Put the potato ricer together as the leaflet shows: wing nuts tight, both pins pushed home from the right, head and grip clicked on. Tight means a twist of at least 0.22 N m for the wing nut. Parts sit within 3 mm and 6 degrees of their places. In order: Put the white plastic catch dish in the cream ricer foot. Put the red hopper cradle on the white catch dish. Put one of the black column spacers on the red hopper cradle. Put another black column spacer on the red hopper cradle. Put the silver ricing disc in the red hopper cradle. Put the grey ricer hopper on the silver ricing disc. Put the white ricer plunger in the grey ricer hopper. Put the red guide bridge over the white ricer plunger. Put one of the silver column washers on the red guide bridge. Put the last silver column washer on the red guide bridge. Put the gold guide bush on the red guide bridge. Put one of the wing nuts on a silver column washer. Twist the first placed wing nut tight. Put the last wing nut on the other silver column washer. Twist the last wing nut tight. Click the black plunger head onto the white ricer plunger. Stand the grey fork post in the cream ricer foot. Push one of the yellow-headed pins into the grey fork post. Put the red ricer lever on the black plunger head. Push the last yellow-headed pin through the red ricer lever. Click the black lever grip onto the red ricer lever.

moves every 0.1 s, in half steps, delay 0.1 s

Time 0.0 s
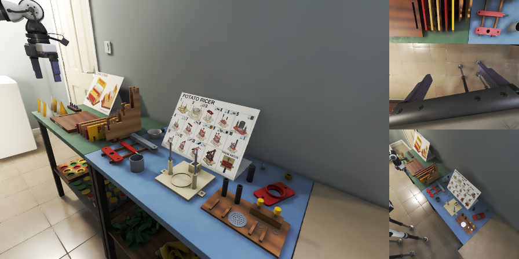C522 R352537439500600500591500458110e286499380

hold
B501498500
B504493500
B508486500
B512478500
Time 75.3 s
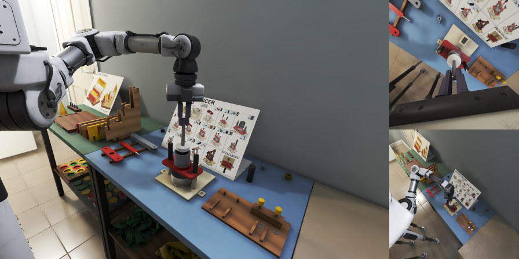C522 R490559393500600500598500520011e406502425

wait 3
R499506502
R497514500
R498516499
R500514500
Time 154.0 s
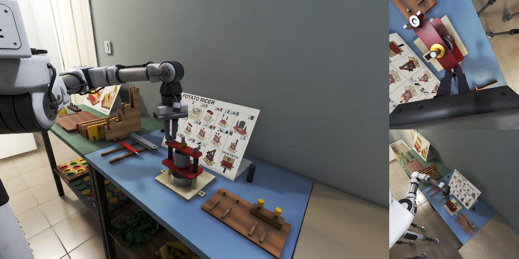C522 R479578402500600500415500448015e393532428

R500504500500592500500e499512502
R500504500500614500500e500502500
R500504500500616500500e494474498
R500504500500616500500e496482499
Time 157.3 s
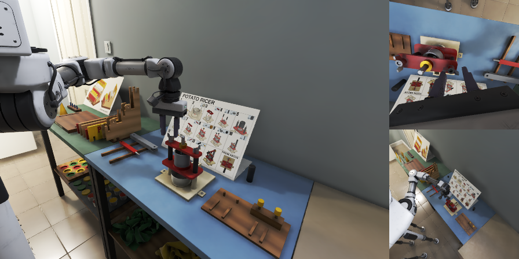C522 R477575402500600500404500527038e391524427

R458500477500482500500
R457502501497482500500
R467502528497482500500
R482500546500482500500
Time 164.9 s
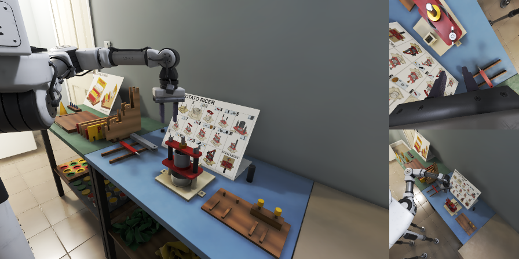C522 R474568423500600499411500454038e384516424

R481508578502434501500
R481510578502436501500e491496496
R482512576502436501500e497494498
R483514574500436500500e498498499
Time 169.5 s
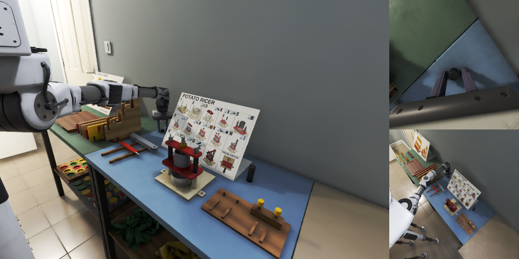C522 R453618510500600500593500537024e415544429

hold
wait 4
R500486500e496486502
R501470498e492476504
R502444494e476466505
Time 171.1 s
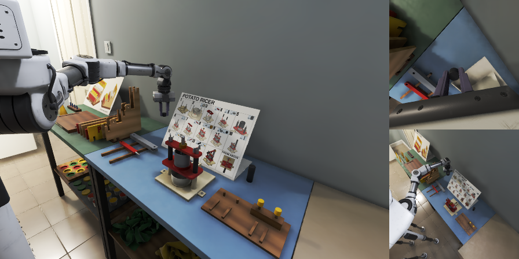C522 R459583490500600501593500537023e393520427

R530446411e472456487
R531452406e479454488
R532456405
R531462402
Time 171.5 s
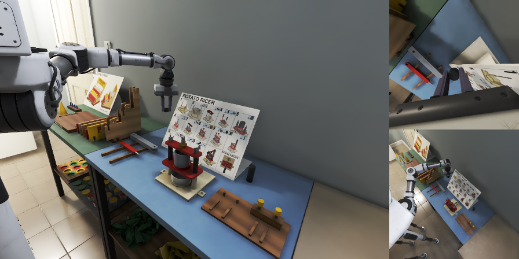C522 R465572471500600501593500537023e387511424

R533464400
R533468400
R533470400e504468491
R534474399e509468491
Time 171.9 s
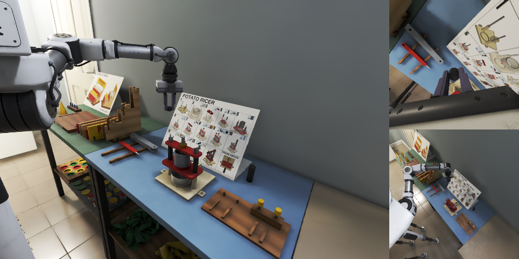C522 R471566453500600501593500537023e386507422

R535478397e512490501
R534482399e516510509
R534484399e524504508
R532488397e532490503
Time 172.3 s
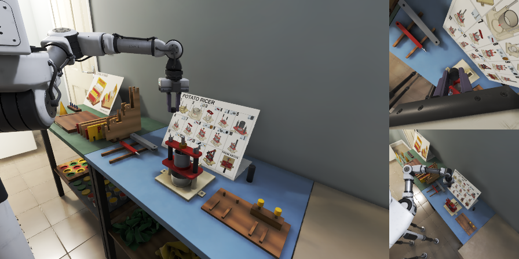C522 R479560429500600501593499537023e390504422

R533492396e538484502
R533500396e545502510
R531508399e553522516
R528518409
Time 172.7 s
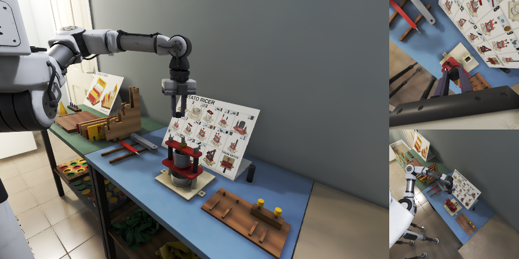C522 R486559407500600500593500537023e399504424

R525528424
R517532453
R508530479
R502518494
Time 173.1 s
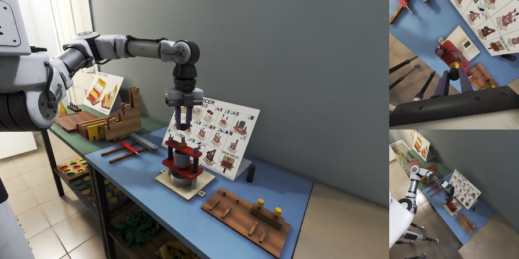C522 R490564394500600500593500537023e406505425

R500506500
hold
hold
hold
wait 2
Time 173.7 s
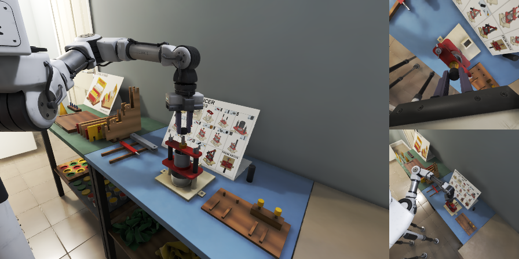C522 R491566393500600500593500537023e406506426

R500506500
R500512500
R500516500
R500514500
R500514500
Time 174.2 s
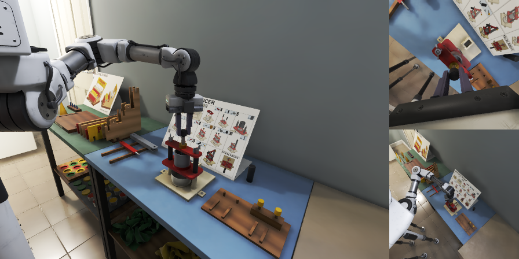C522 R491568393500600500593500537023e406507426

R500514500
R500520500
R500526500
R499526502
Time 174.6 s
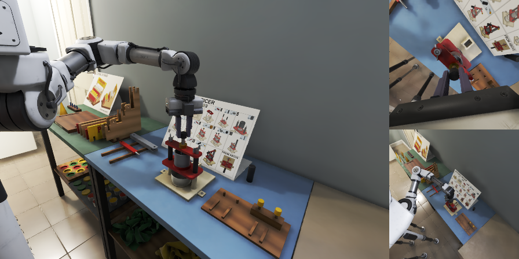C522 R491570393501600500593499537023e407508426

R499528502
hold
R499516502
R499508502
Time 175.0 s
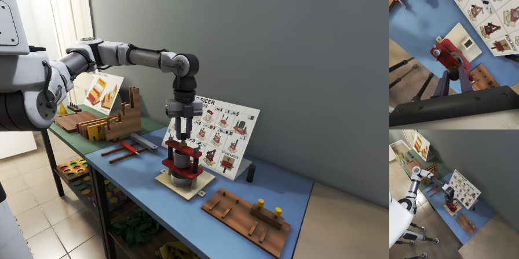C522 R491572393501600500593499537023e407509427

R499500502
R500500500
R500500500
hold
hold
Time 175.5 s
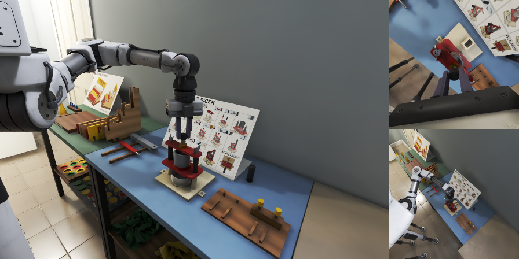C522 R491571393500600500593500537023e407509427

R500500500500500500510
hold
hold
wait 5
R500488500e498488496
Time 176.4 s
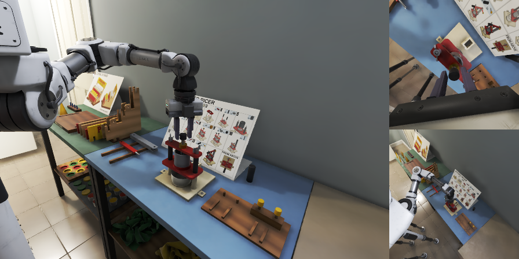C522 R491571393500600500593500537033e407509427

R498476503502498501500
R487464518505494506500
R474464533509492511513
R456490554514490515500
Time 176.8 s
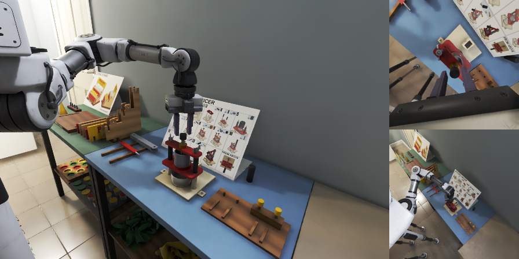C522 R490567394499600501592501538033e406505425

R442520574516486516500
R436538582518486516500e459490492
R436542582518486516500e464490491
R437544578518486516500e469492492
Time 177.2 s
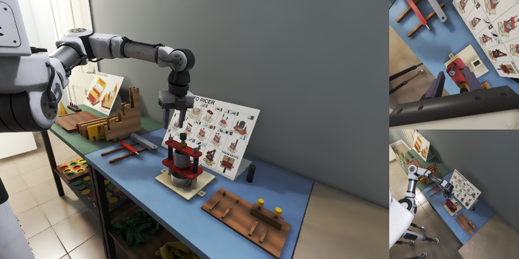C522 R477570411486598513588506548046e397501423

R438544579518486516500
R438544579521488515500
R438544579521488515500
R438544579521488515500e487502498
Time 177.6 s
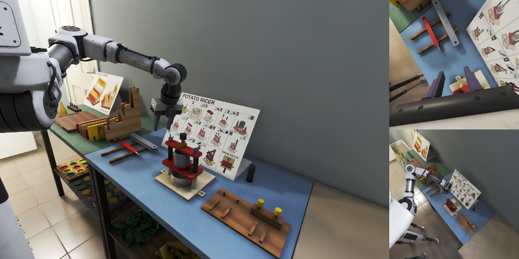C522 R463580427473593524582509557046e392502422

R438544579522486514500e491502499
R439546577522488514500e492508501
R441548576522488514500e496516505
R441548576522490514500e498520506
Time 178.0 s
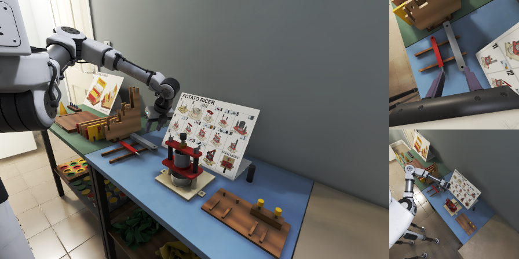C522 R450589444461585535575507566046e390504423

R445550573522490511500e500524507
R450552565520490510500e503528510
R460550552520492510500e509530511
R477542532515494506500e515528511
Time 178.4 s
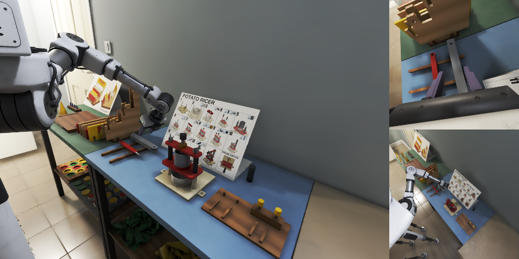C522 R440599457452576543570504572046e390508424

R491532513509496504500
R499516502506498502500
hold
R500500500500500500500
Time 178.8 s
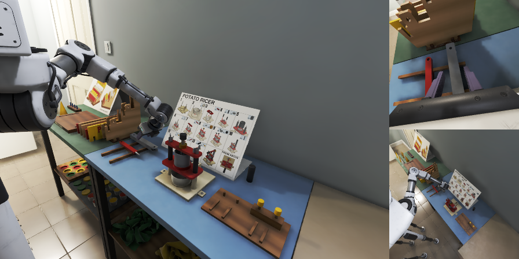C522 R436605461447571548567500574046e393513426

R500500500
hold
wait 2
R500510500
R500520500
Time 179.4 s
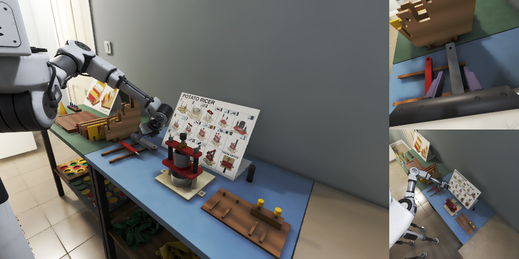C522 R436606461447571547567500574046e393513426

R500530500
R500534500
R500532500
R500524500
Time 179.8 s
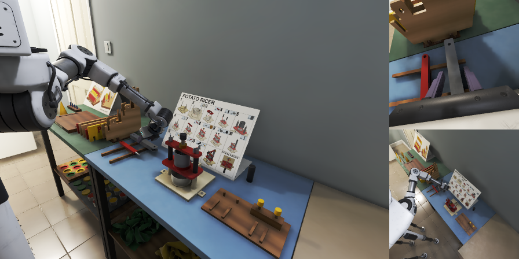C522 R436611461447571547567500574046e394517427

R500514500
hold
hold
R500498500500500500460
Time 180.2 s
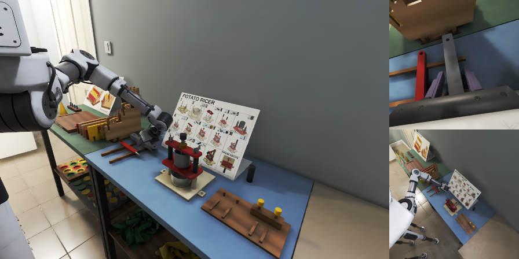C522 R436614461447571547567500574046e394520427

R500500500500500500460
R500500500500500500460
hold
R500500500500500500465
hold
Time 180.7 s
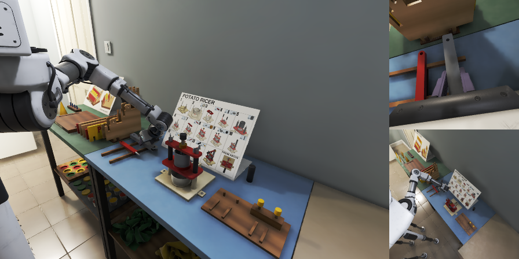C522 R436614461447571547567500574028e394520427

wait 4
R500488500e501486498
R503474500500500497500e494476495
R512452494494500491500e483464490
R523440482486500482500e467458484
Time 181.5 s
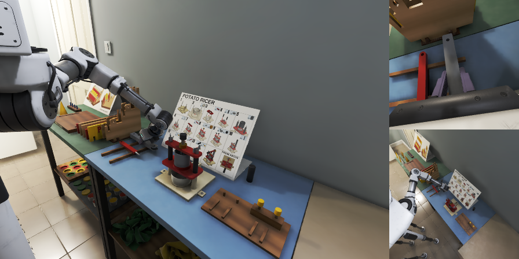C522 R436612461448571547567500574028e394517427

R543438464479500475500e463464483
R565446448475498470500e472476487
R579452439475498467500e479488492
R581454435473498466500e484502496
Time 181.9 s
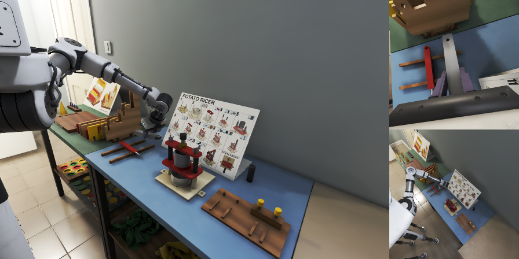C522 R445600454462585536567499575028e387510424

R582458434472500467500e488508499
R582458434470500466500e492516501
R585458433471498465500e495524504
R585458433471498465500e498530506
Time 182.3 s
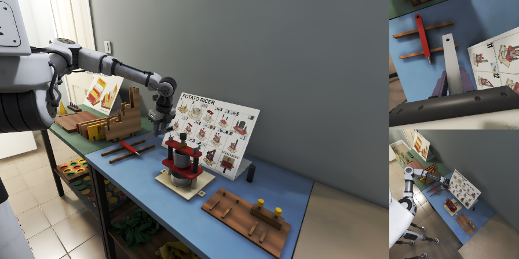C522 R464590439487598514565497576028e384513424

R585458433470498466500e504532508
R585458433469498465500e504534508
R586458432470498466500
R586458432470498466500
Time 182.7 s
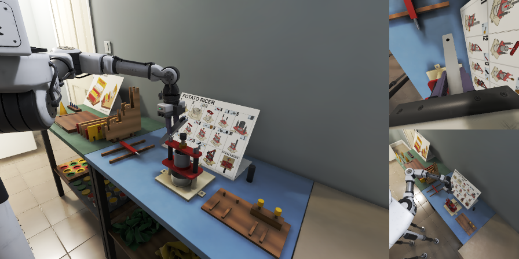C522 R482581425512599493564498577028e385520425

R586460432470498466500
R585464433470498466500e520548510
R577476437472500467500
R565492448474500471500
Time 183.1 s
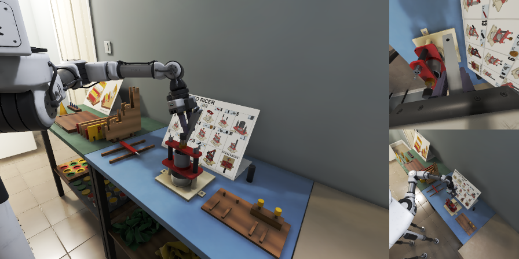C522 R500573411535590473562499578028e390530427

R539516469482500480500
R515530489490498490500
R501530498
R500524500498500499500
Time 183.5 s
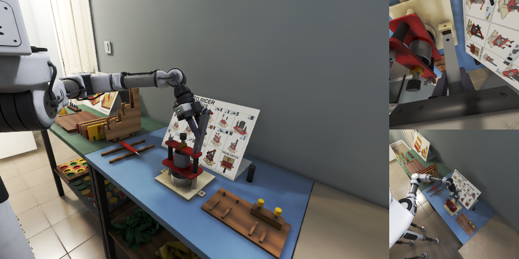C522 R507576405546581464562500578028e391539427

R500514500
hold
hold
hold
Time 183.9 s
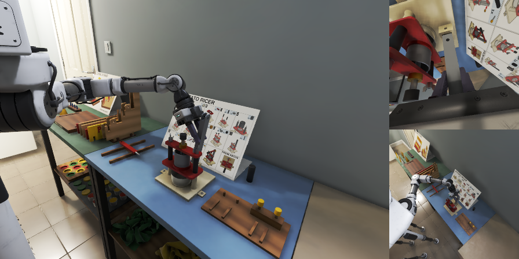C522 R507580405546581463562500578028e390542427

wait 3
R500502500
R498506499
R498506499
R500504500
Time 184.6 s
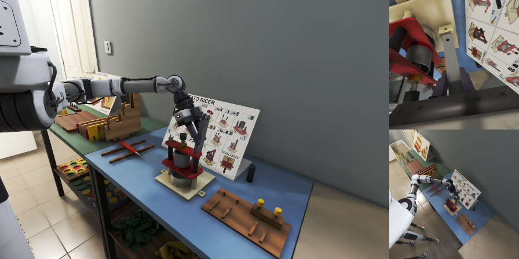C522 R507581405546581463562500578028e390542427

R501502498
R502500497
R504500495
R505500496
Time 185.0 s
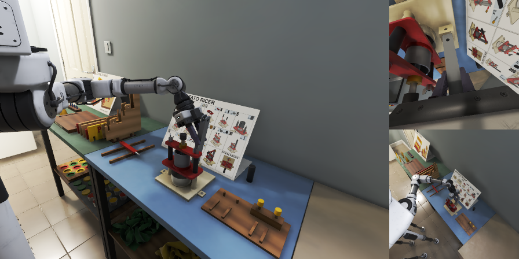C522 R508581405546581464562500578028e391542427

R500500500500500497500
R496502502496500492500e486510495
R491504506491500489500
R487506511489500485500
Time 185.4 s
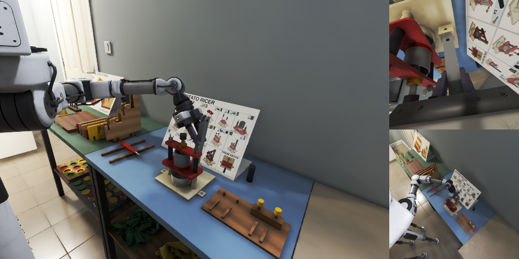C522 R507582405549578462562500578028e388544426

R486508512489500485500
R487510511489500487500
R493514507493500493500
R498518503
